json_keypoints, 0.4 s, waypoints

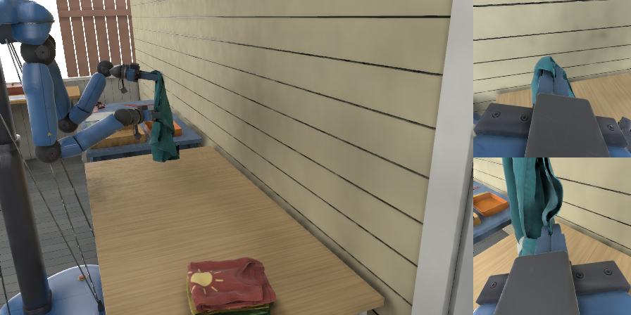R 522 8 313, 76 63 -17, 65 -74 18, 5. L 542 90 476, 95 -22 -22, -26 -95 -18, 5. Base. Camera 158 -1894 753, 35 88 -33, 93 -38 -3
{"right": {"points": [430.5, -67.1, 333.3, 513.6, 17.4, 310.4, 529.8, -1.0, 314.8]}, "left": {"points": [427.6, 116.4, 502.1, 538.6, 78.5, 473.6, 545.0, 102.3, 478.1]}, "base": [0.0, 0.0, 0.000]}

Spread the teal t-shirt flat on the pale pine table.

{"right": {"points": [432.3, -81.7, 370.8, 523.1, -9.2, 339.3, 535.0, -23.6, 346.7]}, "left": {"points": [433.6, 115.8, 511.2, 544.8, 84.9, 476.6, 550.2, 102.7, 484.1]}, "base": [0.0, 0.1, 0.000]}
